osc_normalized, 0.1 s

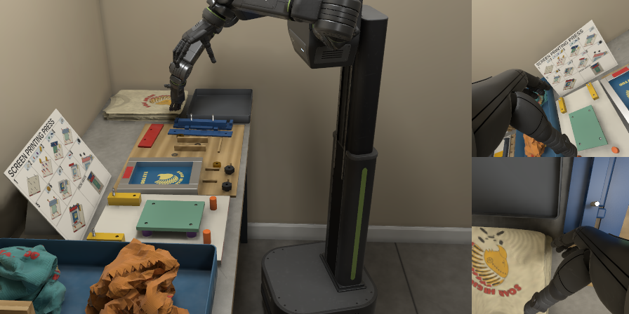R 547 -392 119, 47 -78 -41, -32 28 -91, 81, tips 12 -10 103, 17 89 104, 3 89 105, -10 86 103, -24 84 88. L 501 285 492, 0 0 -100, -100 0 0, 81, tips 13 10 103, 18 -89 104, 3 -90 105, -11 -90 102, -24 -88 86. Base. Camera 633 1681 962, -15 -86 -48, -98 18 -2

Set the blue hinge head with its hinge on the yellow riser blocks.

[-0.021, 0.019, -0.001, 0.074, 0.002, -0.042, -0.83, 0.000, 0.048, -0.001, 0.000, -0.036, 0.000, 0.000, -0.029, -0.001, 0.000, -0.034, 0.002, 0.005, -0.037, 0.016, 0.000, 0.000, 0.000, 0.000, 0.000, 0.000, -1.00, 0.000, 0.000, 0.000, 0.000, 0.000, 0.000, 0.000, 0.000, 0.000, 0.000, 0.000, 0.000, 0.000, 0.000, 0.000, 0.000, 0.000, 0.000]
